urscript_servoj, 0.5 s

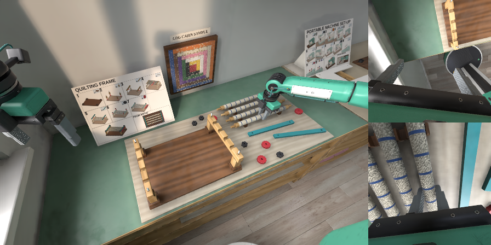R joints 78 81 -90 91 -92 77 -60, 510 -599 32, 0 0 -100, -94 34 0, 24. L joints 120 28 -96 68 111 -107 -3, 664 195 427, 0 0 -100, -71 -71 -1, 110. Torso joints 581. Base. Camera 296 112 709, 52 -42 -75, -67 -74 -5
servoj([1.3528, 1.4215, -1.5728, 1.5966, -1.6121, 1.3505, -1.0410]) # right
rq_move(199) # right
servoj([2.0891, 0.4851, -1.6668, 1.1881, 1.9416, -1.8723, -0.0505]) # left
rq_move(0) # left
set_torso([0.581])
set_base([0.000, 0.000, 0.0000])

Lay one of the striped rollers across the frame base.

servoj([1.4358, 1.4232, -1.4863, 1.6519, -1.5979, 1.5194, -0.9920]) # right
rq_move(255) # right
servoj([2.0887, 0.4858, -1.6669, 1.1880, 1.9414, -1.8722, -0.0515]) # left
set_base([0.000, 0.000, 0.0002])
